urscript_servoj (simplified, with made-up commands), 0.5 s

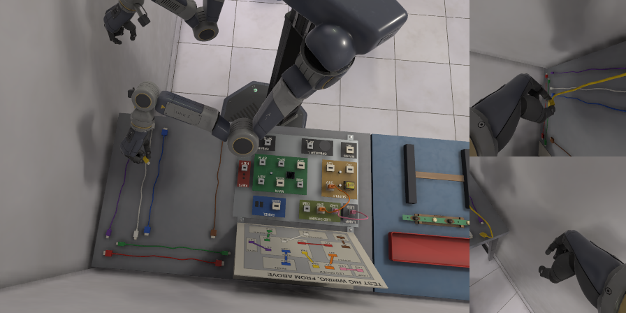R joints 18 22 1 121 3 -106 -4, 440 -308 230, 0 0 -100, 97 -24 0, 17, tips 15 25 124, 15 69 125, 7 44 74, -10 40 66, -22 39 59. L joints -3 53 -49 69 -5 -95 34, 601 68 182, -1 45 -89, -100 -2 0, 3, tips 15 -34 124, 16 -58 126, 7 -45 63, -10 -43 56, -22 -42 51. Torso joints 649. Base. Camera 504 434 1206, -14 -19 -97, -83 56 1
right: servoj([0.3138, 0.3872, 0.0202, 2.1191, 0.0473, -1.8561, -0.0647])
right: rq_move(210)
right: set_thumb([0.015, 0.025, 0.124])
right: set_index([0.015, 0.069, 0.125])
right: set_middle([0.007, 0.044, 0.074])
right: set_ring([-0.010, 0.040, 0.066])
right: set_little([-0.022, 0.039, 0.059])
left: servoj([-0.0489, 0.9289, -0.8602, 1.2004, -0.0886, -1.6647, 0.5854])
left: rq_move(248)
left: set_thumb([0.015, -0.034, 0.124])
left: set_index([0.016, -0.058, 0.126])
left: set_middle([0.007, -0.045, 0.063])
left: set_ring([-0.010, -0.043, 0.056])
left: set_little([-0.022, -0.042, 0.051])
set_torso([0.649])
set_base([0.000, 0.000, 0.0000])

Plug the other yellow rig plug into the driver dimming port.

right: servoj([0.3129, 0.3870, 0.0192, 2.1194, 0.0457, -1.8563, -0.0639])
right: set_middle([0.006, 0.044, 0.074])
right: set_ring([-0.010, 0.041, 0.066])
right: set_little([-0.022, 0.040, 0.059])
left: servoj([-0.0253, 0.9085, -0.8639, 1.2158, -0.0975, -1.6569, 0.5802])
left: rq_move(255)
left: set_thumb([0.016, -0.043, 0.121])
left: set_index([0.017, -0.049, 0.123])
left: set_ring([-0.010, -0.043, 0.057])
left: set_little([-0.021, -0.042, 0.050])
set_base([0.000, 0.000, -0.0002])
